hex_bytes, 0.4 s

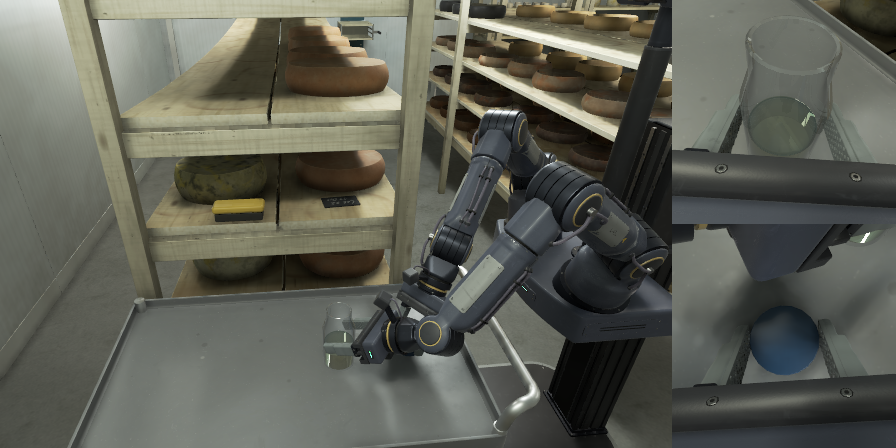R 152 681 701, -38 87 -32, -65 0 76, 58. L 7 651 685, -79 43 45, 49 0 87, 68. Camera 1569, 0 49 87, 100 0 0

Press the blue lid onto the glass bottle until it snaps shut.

9C69C446D8008D77FF90480080080080080080079E
